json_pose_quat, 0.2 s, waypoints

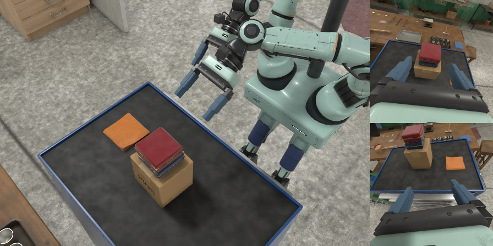R 324 -157 188, 81 13 -58, 16 -99 0, 94. L 504 -47 269, 87 -3 -50, -4 -100 0, 94. Camera 917 350 956, -41 -43 -80, -72 69 0
{"right": {"position": [0.324, -0.157, 0.188], "rotation": [0.039, -0.885, -0.072, -0.459], "gripper": 0.094}, "left": {"position": [0.504, -0.047, 0.269], "rotation": [0.009, 0.866, -0.015, 0.500], "gripper": 0.094}}

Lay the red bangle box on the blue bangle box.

{"right": {"position": [0.324, -0.158, 0.188]}, "left": {"position": [0.489, -0.047, 0.272], "rotation": [0.009, 0.868, -0.016, 0.496]}}
